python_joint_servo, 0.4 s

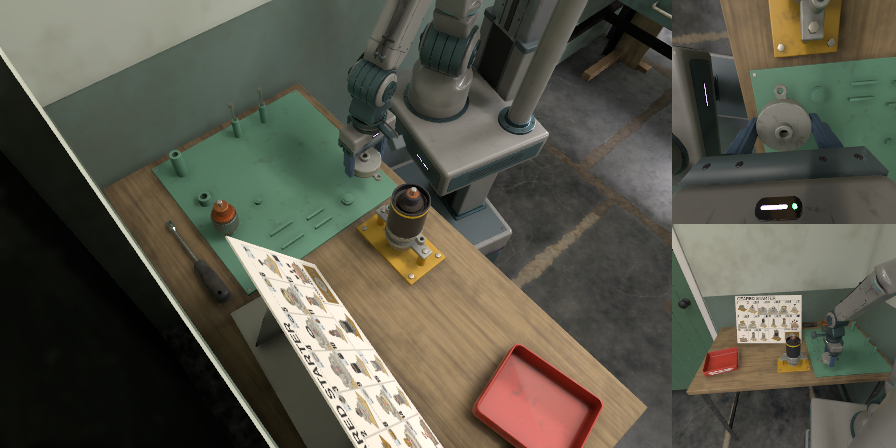R joints -36 5 -9 136 1 39 103, 344 143 68, 0 0 -100, 97 22 0, 72. Torso joints 423. Camera 701 711 910, -24 -46 -86, -90 44 1
arm.servo_j([-0.627, 0.086, -0.166, 2.380, 0.020, 0.679, 1.790])
arm.gripper.move(0.072)
torso.move(0.423)

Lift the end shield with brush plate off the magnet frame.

arm.servo_j([-0.623, 0.151, -0.202, 2.429, 0.051, 0.568, 1.724])
arm.gripper.move(0.062)
